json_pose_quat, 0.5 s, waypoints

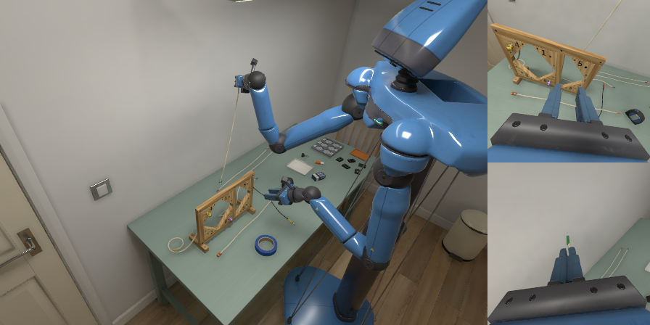R 582 -414 683, 36 -84 -42, -93 -30 -20, 4. L 411 -75 296, 73 -48 -49, -54 -84 3, 30. Base. Camera 512 917 1215, 2 -80 -60, -100 -5 4
{"right": {"position": [0.582, -0.414, 0.683], "rotation": [0.246, 0.647, -0.539, 0.480], "gripper": 0.004}, "left": {"position": [0.411, -0.075, 0.296], "rotation": [0.155, 0.831, -0.232, 0.480], "gripper": 0.030}, "base": [0.000, 0.000, 0.000]}

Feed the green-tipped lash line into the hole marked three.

{"right": {"position": [0.583, -0.413, 0.683], "gripper": 0.000}, "left": {"position": [0.411, -0.074, 0.296]}, "base": [0.021, 0.065, -0.266]}
